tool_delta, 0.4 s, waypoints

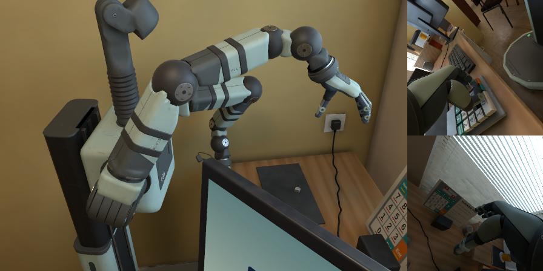R 290 501 800, 0 100 0, 99 0 -16, 81, tips 13 -10 103, 18 89 104, 3 90 105, -11 90 102. L 14 1041 1121, 1 100 0, -13 0 99, 0, tips 14 -33 89, 16 -42 89, 5 -36 60, -8 -34 54. Base. Camera 1065, -3 56 83, 100 6 0

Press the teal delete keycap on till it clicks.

R501501500500500500500 L500502501499500500501t501494499i501505499m500500495r500500497 B500500500
